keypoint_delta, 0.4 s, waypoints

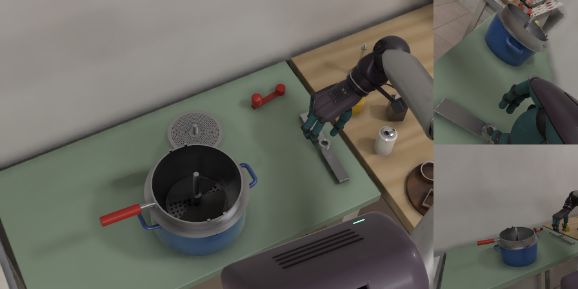R 255 1300 898, -8 100 -4, -92 -9 -38, 34, tips 15 22 125, 24 71 126, 6 71 125, -10 40 66, -21 39 60. Camera 1364, 1 83 56, 100 -1 0

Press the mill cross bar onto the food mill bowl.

R507513504496500499505500501t500500500i500500500m500500500r500501499l500500500
